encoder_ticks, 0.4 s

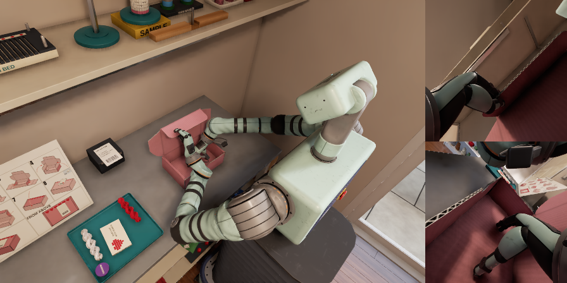R joints 47 21 -53 66 94 -62 -34, 478 -10 14, 1 3 -100, 11 99 3, 81, tips 13 -12 103, 17 89 104, 4 85 106. L joints 31 22 -58 84 -76 -84 142, 529 70 224, 100 -1 0, 0 1 -100, 0, tips 13 -33 104, 18 -42 105, 3 -42 104. Torso joints 322. Base. Camera -76 563 1017, 44 -52 -73, -69 -72 10
2588,2289,1442,2796,3121,1347,1658,81,13,-12,103,17,89,104,4,85,106,2402,2294,1382,3004,1189,1097,3668,0,13,-33,104,18,-42,105,3,-42,104,322,0,0,2048

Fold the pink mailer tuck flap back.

2595,2279,1433,2774,3116,1340,1661,81,13,-11,103,17,88,104,4,95,105,2402,2290,1383,2991,1188,1096,3676,0,18,-66,82,15,-17,90,5,-30,97,322,0,0,2048
